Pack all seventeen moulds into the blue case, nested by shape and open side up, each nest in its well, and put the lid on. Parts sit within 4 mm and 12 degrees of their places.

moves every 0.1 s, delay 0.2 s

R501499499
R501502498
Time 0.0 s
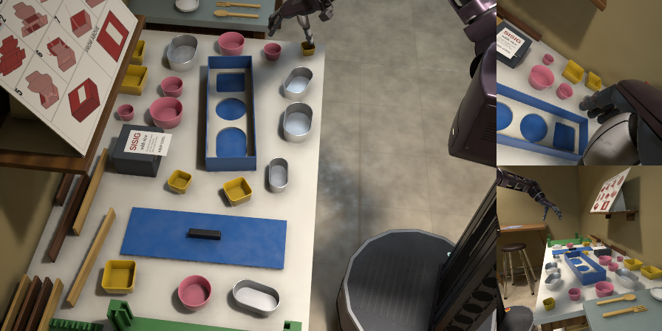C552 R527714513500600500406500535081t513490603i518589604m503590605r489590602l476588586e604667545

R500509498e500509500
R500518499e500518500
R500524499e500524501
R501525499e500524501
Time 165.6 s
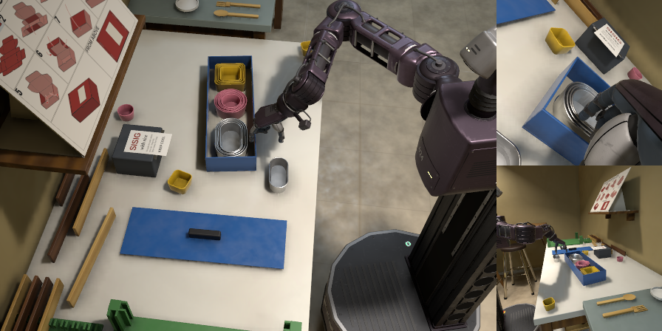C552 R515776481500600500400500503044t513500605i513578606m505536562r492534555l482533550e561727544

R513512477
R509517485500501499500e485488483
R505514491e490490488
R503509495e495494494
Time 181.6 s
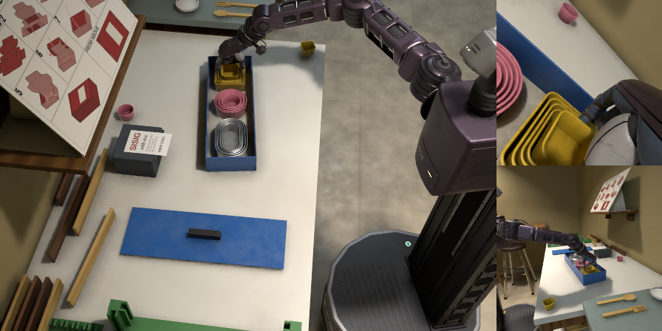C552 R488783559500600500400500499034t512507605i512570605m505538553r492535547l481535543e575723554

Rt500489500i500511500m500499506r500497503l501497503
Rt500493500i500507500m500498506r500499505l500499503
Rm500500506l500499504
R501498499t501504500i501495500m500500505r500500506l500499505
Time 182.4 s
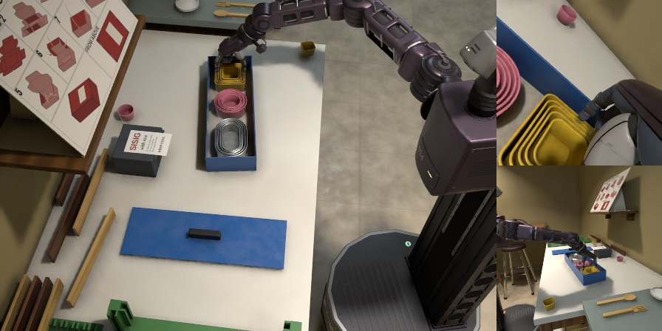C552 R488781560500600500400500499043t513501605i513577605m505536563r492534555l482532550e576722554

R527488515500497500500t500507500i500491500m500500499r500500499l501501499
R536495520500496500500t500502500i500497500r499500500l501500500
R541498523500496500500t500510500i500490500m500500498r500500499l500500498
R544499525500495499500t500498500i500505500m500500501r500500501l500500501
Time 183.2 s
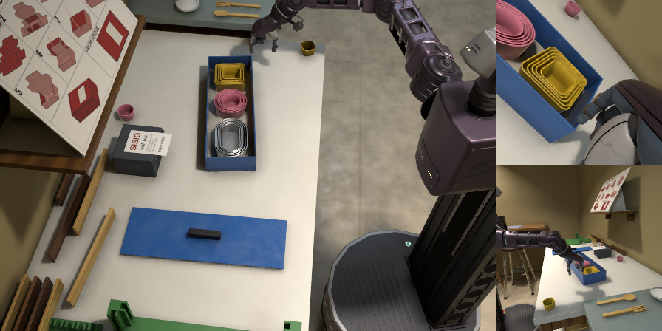C552 R517777577500600500401500488038t513505605i513574606m505536562r492534556l482533551e603726562

R543510525500496499500e527514499
R542511524500495499500e523511498
R538510522500496500500e519508498
R532509518500497500500
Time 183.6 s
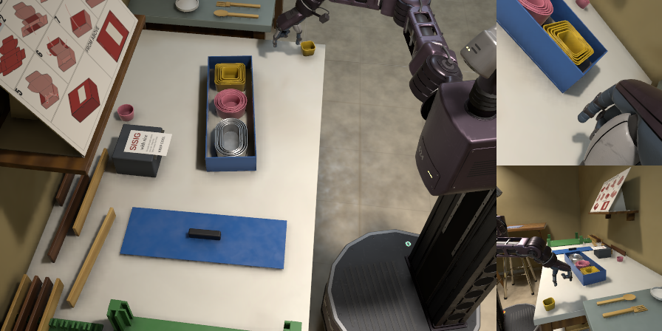C552 R536781588500600500402500481039t513504605i513575606m505536562r492534556l482533550e615732562

R526507515500497499500
R521505512500497499500
R514503507
R508502503
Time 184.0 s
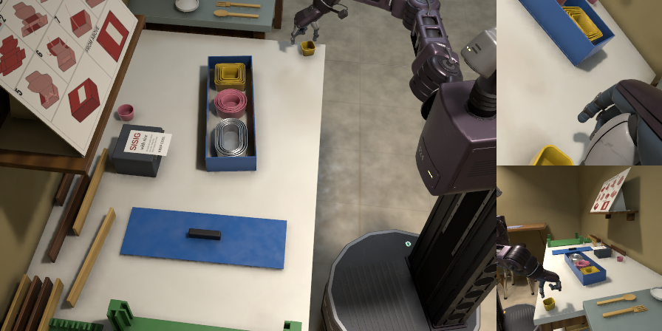C552 R548784595500600500403500476039t513504605i513575606m505536562r492534556l482533550e620734561

R503500501
R501500500500500500500
hold
hold
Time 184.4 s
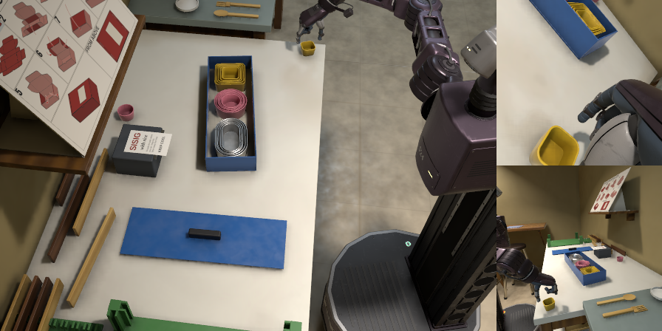C552 R550785596500600500403500476039t513504605i513575606m505536562r492534556l482533550e621734561

hold
hold
R499499499
R498499499
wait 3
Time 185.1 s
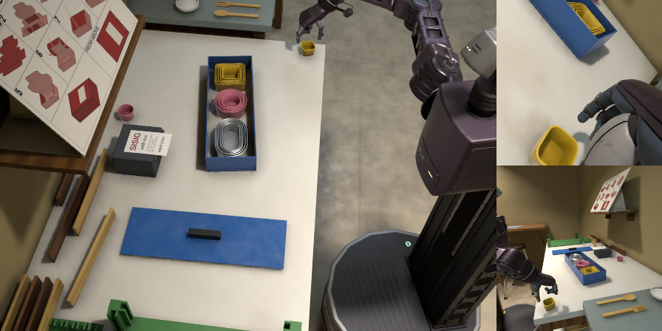C552 R550785597500600500403500476039t513504605i513575606m505536562r492534556l482533550e621734561

R500504499
R500508499501501500500
R500511499
R501512498
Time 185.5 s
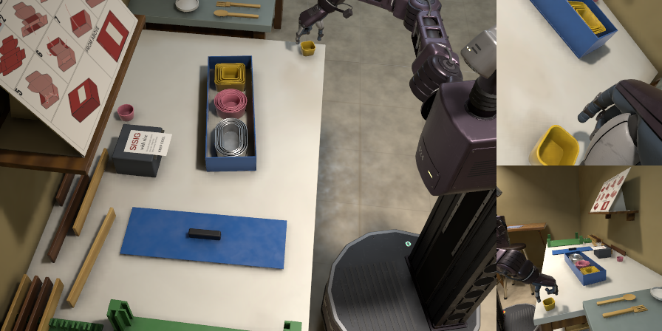C552 R550786597500600500403500476039t513504605i513575606m505536562r492534556l482533550e621735561

R501510498
R500506499
hold
hold
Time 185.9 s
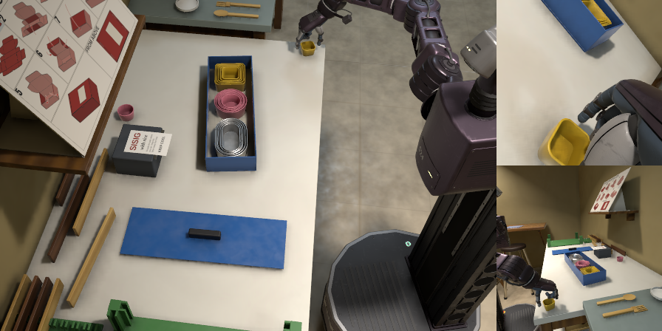C552 R550791597500600500403500477039t513504605i513575606m505536562r492534556l482533550e621736561

hold
R500500498t500510500i500489500
hold
Rt500510500i500490500
R500500499t500509500i500489500
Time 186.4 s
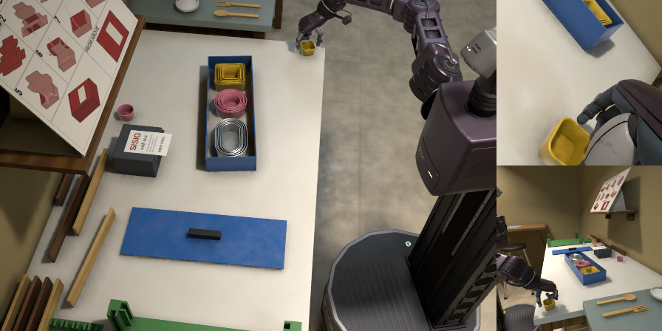C552 R550791597500600500403500477028t513511605i513567606m505536562r492534556l482533550e621736561

Rt500501499i500495499
R499499499t501508498i502488497m500500498r500500498l501500498
R498494498t501517496i502482495m500500497
R495488495t501520497i502483496r500500497l501500498
R486480490500502500500t501522496i502481496m500500497l501500498
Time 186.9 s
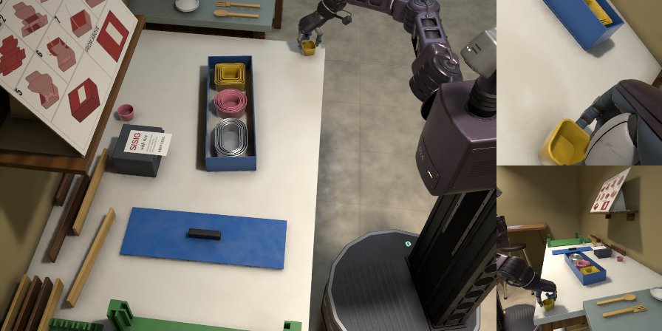C552 R550791597500600500403500477026t513511604i513562605m505536561r492534555l482533549e620736561

R476475484r500500498
R466473479500503500500i502480495m500500497r500500498l500500498
R459475475500504500500r500500498l500500498
R455480471500505500500
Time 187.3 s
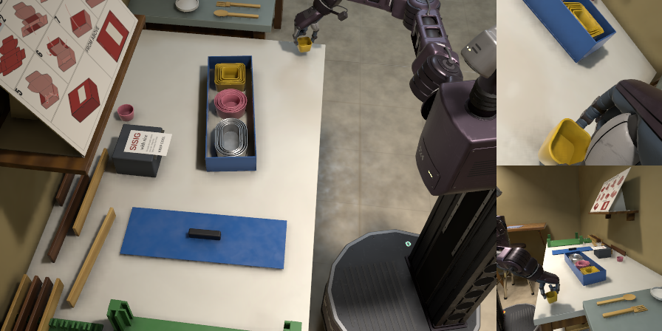C552 R542782592500600500402500479024t512512604i513562605m505536558r492534552l483533547e618732562

R452485470500505501500m500500498r500500498l500500498
R452488470500504501500
R452489470500504500500
R452492469500505500500m500501498r500501498l500501499
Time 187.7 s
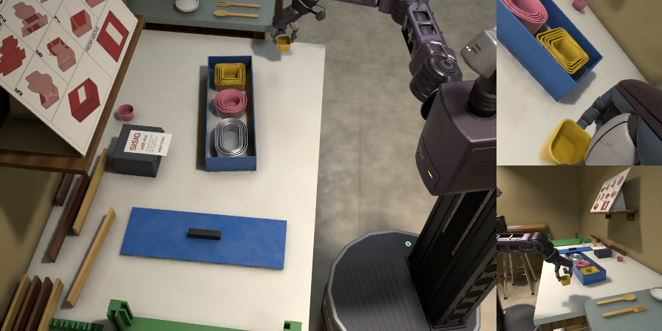C552 R523774581500600500401500486025t512512604i512562605m505536555r492534550l482533545e606727562

R452496469500505500500
R456500472500504501500
R460502475500504501500
R468504479500504500500e469494488
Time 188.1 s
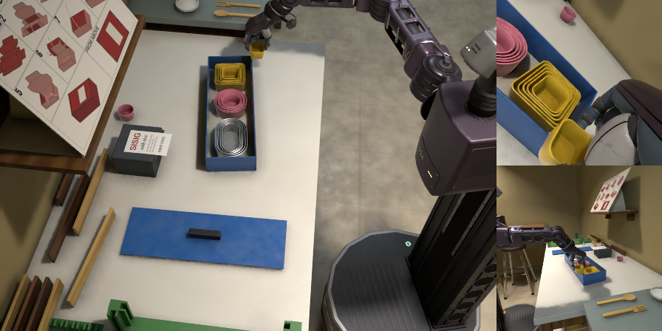C552 R502772568500600500400500492025t512512604i512562605m505537553r492534548l482534544e589723559

R475504484e475495489
R484503489500501501500e484497492
R491502493500501501500
R496500496
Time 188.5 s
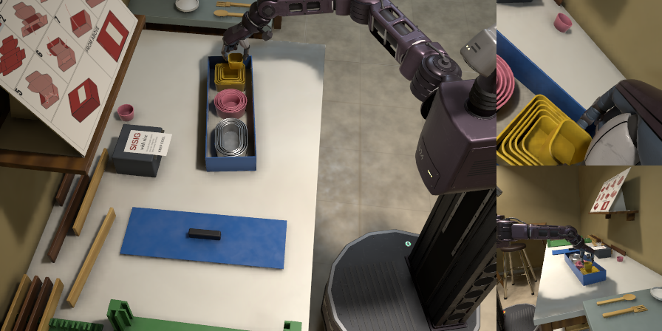C552 R489774560500600500400500496025t512512604i512562605m505537553r492535548l482534544e578721555

hold
hold
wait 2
R502499499
R502499500
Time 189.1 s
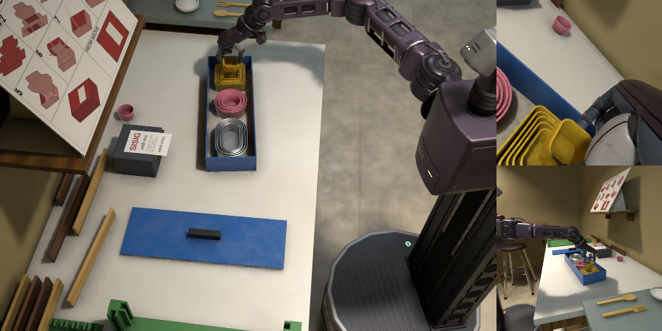C552 R487774559500600500400500497025t512512604i512562605m505537553r492535548l482534544e577721554

R502499500
hold
hold
hold
R500504498
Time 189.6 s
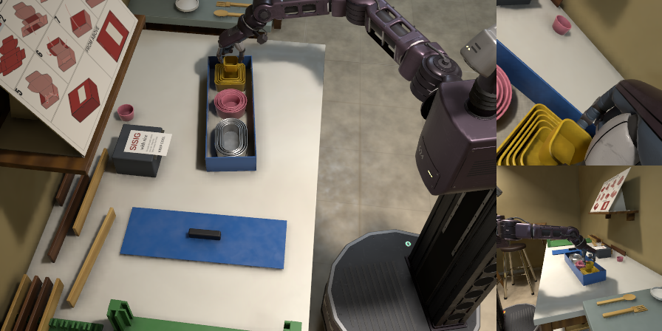C552 R488774560500600500400500497025t512512604i512562605m505537553r492535548l482534544e577721555

R499509497
R499513497501500499500
R498514497
R498514497
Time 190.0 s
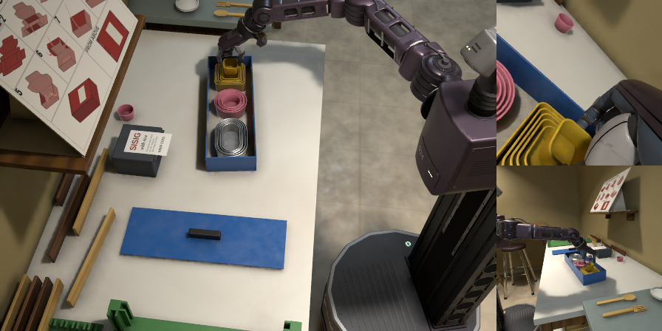C552 R487778559500600500400500497025t512512604i512562605m505537553r492535548l482534544e576722554

R498511496
R499507497
R500503498
R500501498
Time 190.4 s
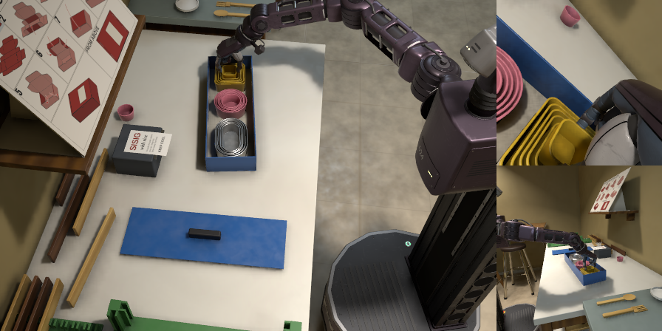C552 R486783558501600500400501497025t512512604i512562605m505537553r492535548l482534544e574724553

R501500499
R503499501
R504499502
R503499501
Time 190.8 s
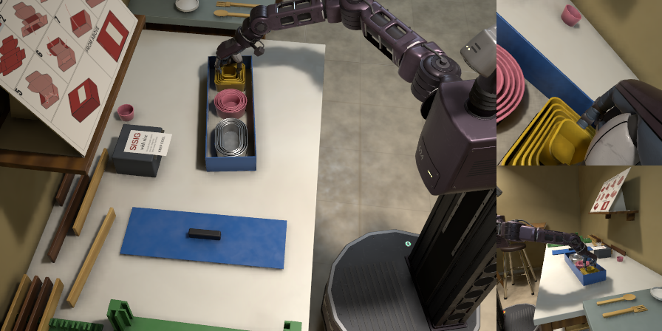C552 R487784558501600500400501497025t512512604i512562605m505537553r492535548l482534544e574724553

hold
R501499499
hold
Rt500516498i502485497r500501499l500501499
Rt500505499i501495499r500501500l500501500
R501498499t500499500i500501500r500499500l500500501
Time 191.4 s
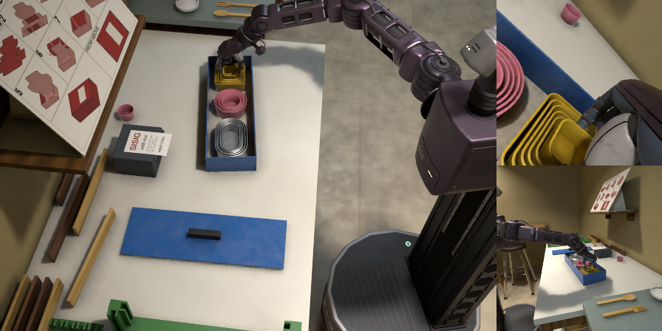C552 R487784559501600500400501497025t512512604i512562605m505537553r492535548l482534543e575724553

R501497499t500497500i500503500r500499500l500499501
R501497499t501495500i500505500
Rt500488500i500514500m500499504r500500503l501499502
Rt500491500i500512500m500500505l501499503
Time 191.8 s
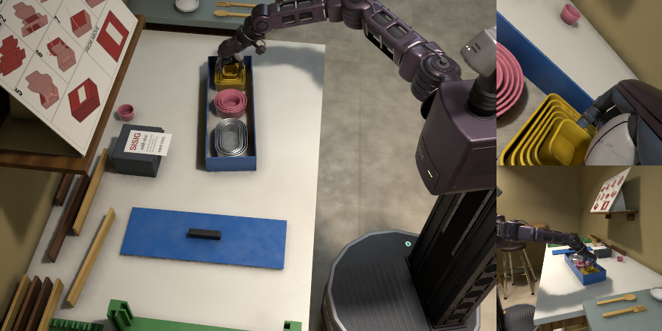C552 R487783559501600500400501497030t512509604i512566605m505537553r492534548l482534544e575724553

Rt500496500i501507500m500500505r499501504
Ri501501500m500500505r500500504
R501498499m500499504r500499504l500500501
R501493499t500501500m500500503l500500501
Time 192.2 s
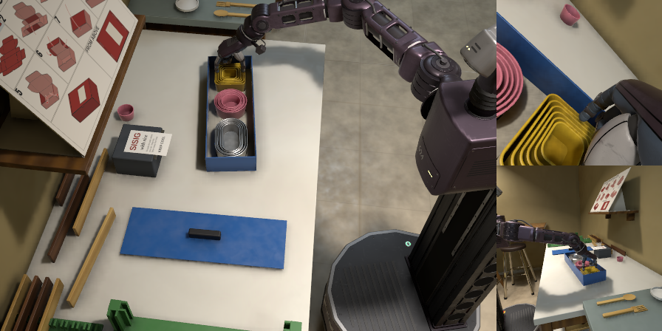C552 R487783559501600500400501497043t512501605i512577606m505537559r492534552l482533547e575724553

R501487499r500500502l500500501
R500480498l500500501
R500477499l500500501
R501480499l500500502
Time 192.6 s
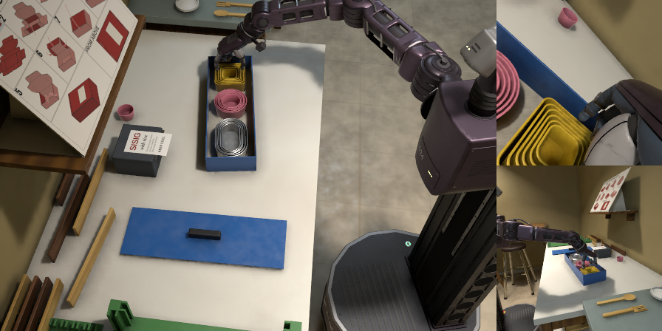C552 R487778559500600500400500497043t512502605i513577606m505537562r492534555l482533548e576723554

R501487499
R501494499
hold
hold
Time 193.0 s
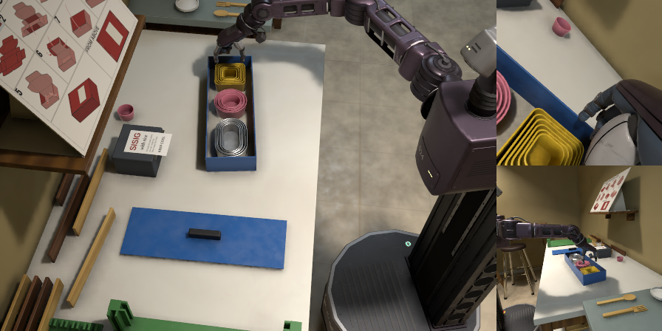C552 R487772559501600500400501497043t512502605i513577606m505537562r492534556l482533550e576721554

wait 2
B501499504
B502495514
B504489528
B506483542
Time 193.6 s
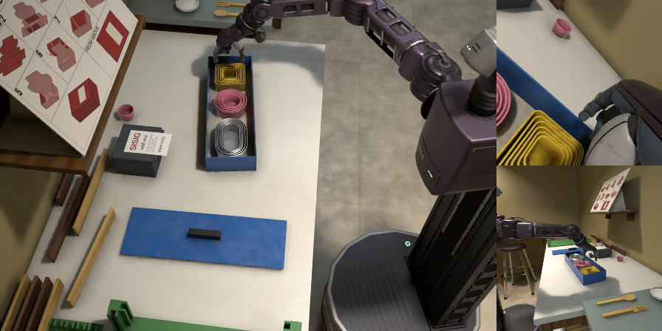C552 R485772557500600500400500496043t512502605i513577606m505537562r492534556l482533550e574721554

B509479554
B511475564
B512473570
B512472573
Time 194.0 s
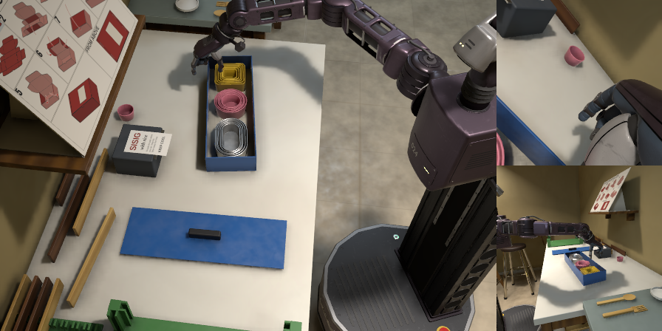C552 R465772541500600500402500480043t512502605i513577606m505537562r492534556l482533550e553721551

B512472572
B511474568
B510477561
B508481551
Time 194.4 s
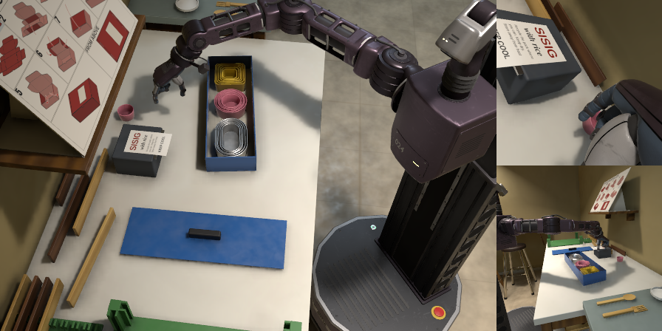C552 R441772513500600500409501459043t512502605i513577606m505537562r492534556l482533550e525721542

B506485539
B504490525
hold
hold
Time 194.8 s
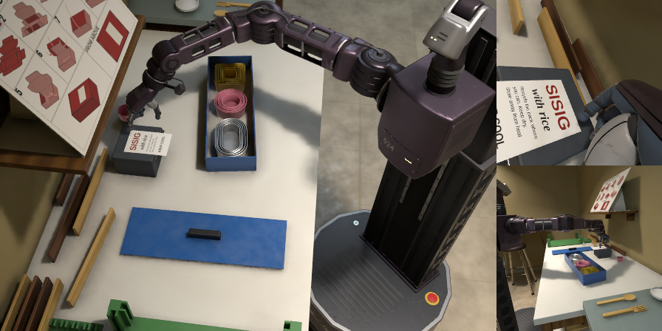C552 R431773495500600501414501449043t512502605i513577606m505537562r492534556l482533550e511721535

hold
hold
hold
hold
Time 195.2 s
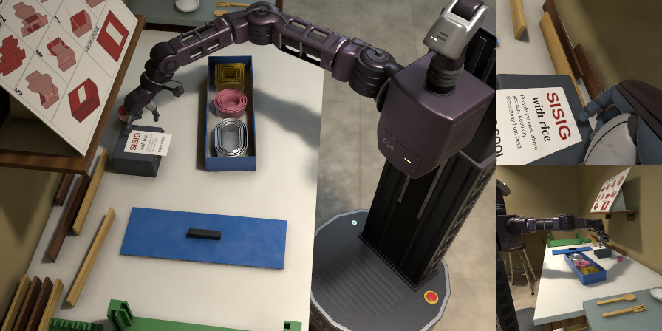C552 R431772495500600501414500449043t512502605i513577606m505537562r492534556l482533550e511721535

hold
hold
R502499504501500501500
R503499510503501502500
R504499519506502504500
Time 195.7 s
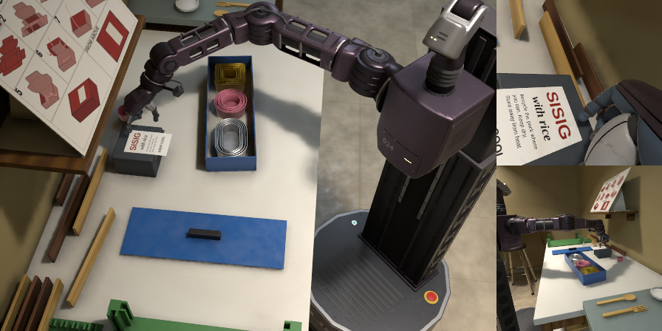C552 R431772496500600501414500448043t512502605i513577606m505537562r492534556l482533550e511721535

R504500527509503505500
R500504534512504506500
R494509536514504508500
R485515534515504508500
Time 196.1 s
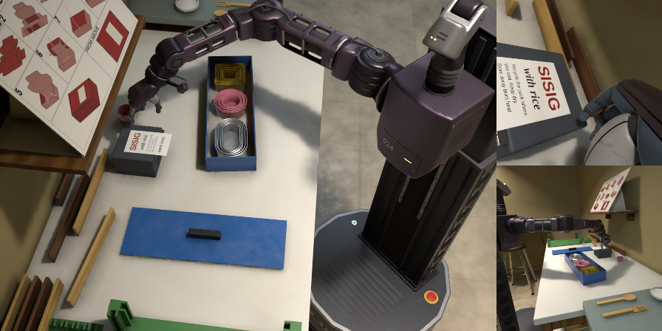C552 R431773507493599513412501452043t512502605i513577606m505537562r492534556l482533550e515722540

R479518530515505508500
R474517522514504507500
R473515516512503506500
R475512510510503505500
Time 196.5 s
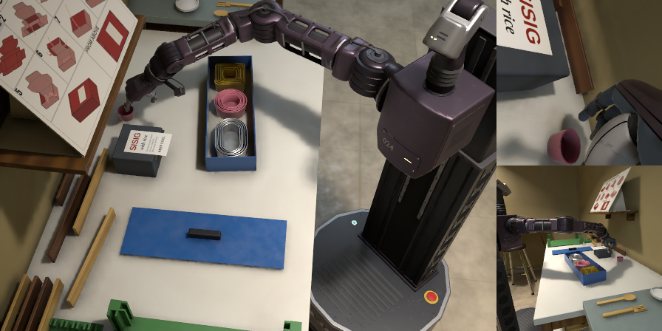C552 R423780521484593534409500458043t512502605i513577606m505537562r492534556l482533550e512724537

R479510506508503504500
R486506503505502503500
R492503501
R497501500501500501500
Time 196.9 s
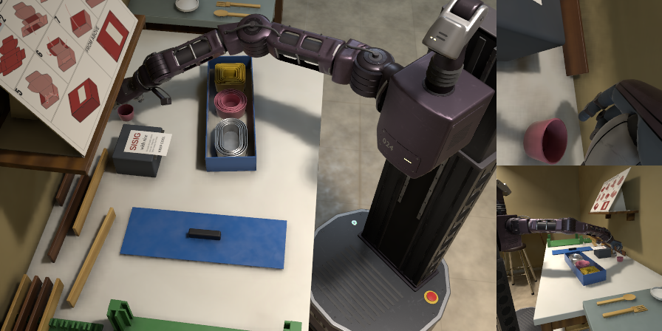C552 R413784525481587545408500461043t512502605i513577606m505537562r492534556l482533550e506727527

hold
hold
hold
R502503500
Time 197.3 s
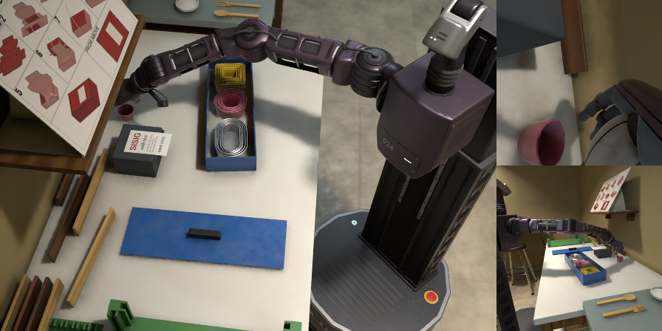C552 R412785525480587546408500461043t512502605i513577606m505537562r492534556l482533550e505727525

R502508500
R501512500501500500500
R501512500
R502509500
R502504499
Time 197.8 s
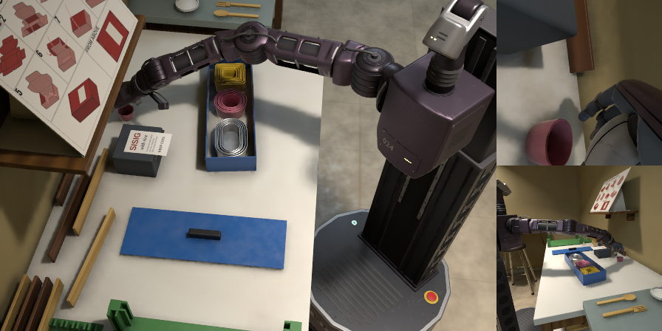C552 R412789525480586547408500461043t512502605i513577606m505537562r492534556l482533550e505730523

R501501499
hold
hold
hold
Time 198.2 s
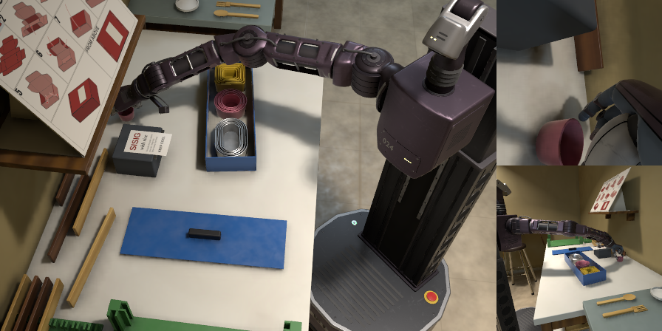C552 R412791525480586547408500461043t512502605i513577606m505537562r492534556l482533550e504730522

R502500500t500511500i500489500
hold
Rt500510500i500490500
R502499499t500508500i500489500
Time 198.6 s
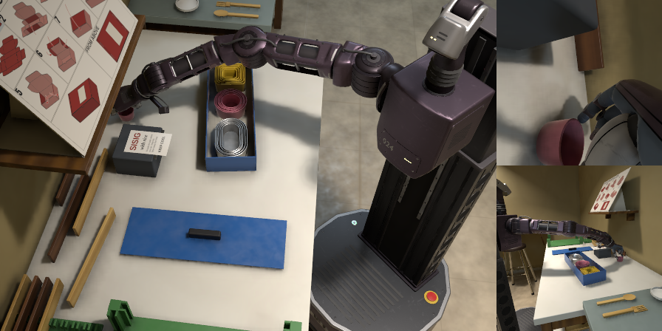C552 R412791525480586547408500461031t512509605i513569606m505537562r492534556l482533550e504731522

Rt501500500i500496500
R502498499t501508499i501490498m500500498r500500498l500500498
R502494500t501517497i502483496m500500497l501500498
R504488500500499500500t501519497i502483496r500500497e501491506
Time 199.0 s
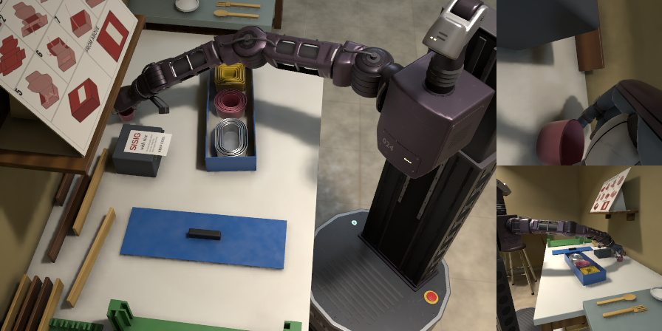C552 R412791525481586547408500461029t513510605i512565606m505537562r492534555l482533550e504730523

R509481500500497500500t501522496i502480496m500500497l501501498
R517477500500493500500r500500498
R527477502500489500500m500500497r500500498l500500498
R536479503499485500500i503479495r500500498l500500498
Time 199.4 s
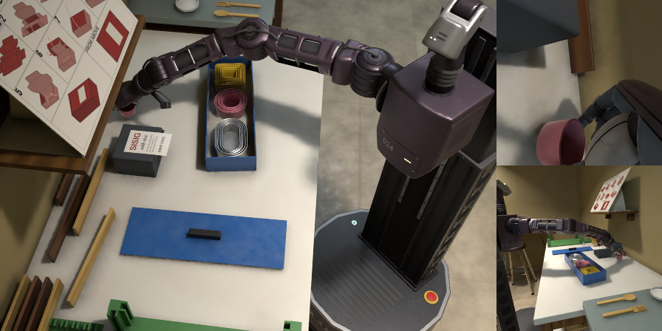C552 R415784525478586546410500457027t513512605i512565605m505537558r492534552l483534547e508725530

R542483503499483500500
R544487503500481500500m500500498r500500498l500500498
R544490503500481499500
R544492503500481499500m500500498r500500498l500501498
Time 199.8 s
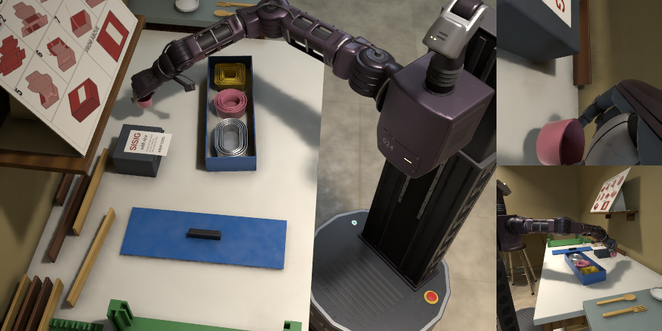C552 R431777526468586539423500437027t513512605i513565605m505537556r492534550l482533545e523725549

R543493503500481499500e538510525
R544494504500481499500
R544493503499481500500m500501499r499501499l500501500
R543493503499481500500
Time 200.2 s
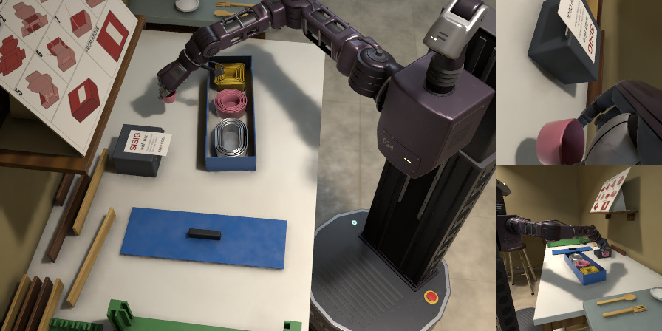C552 R449774528459586529443500418027t513512605i513565605m505537554r492534548l482534543e540728560

R543494504500481499500
R542496504500481499500e533511509
R542498503500481499500e534514507
R542500503500481499500r500501499
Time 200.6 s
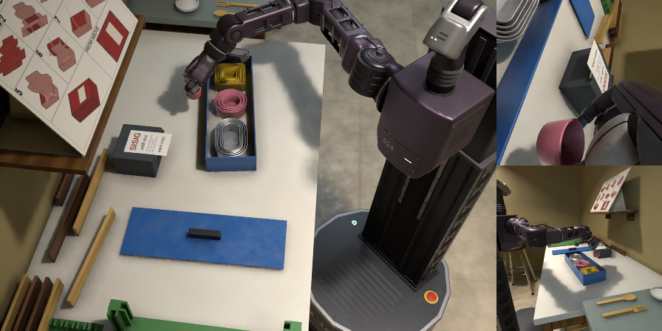C552 R467772529452586517467500406027t513512605i513565605m505538553r491535548l482535543e555732566

R538502503500483499500
R532503503500485500500
R526504502500487500500
R521505501500490499500
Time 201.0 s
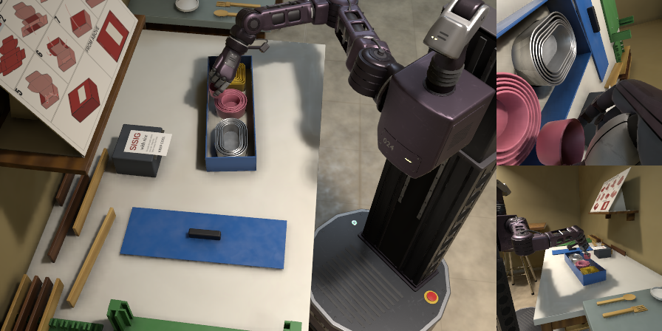C552 R483773530450586505491500400027t513512605i513565605m505538553r491536547l482535543e568736567

R514504500500493499500
R508502500500496499500
R504501499
hold
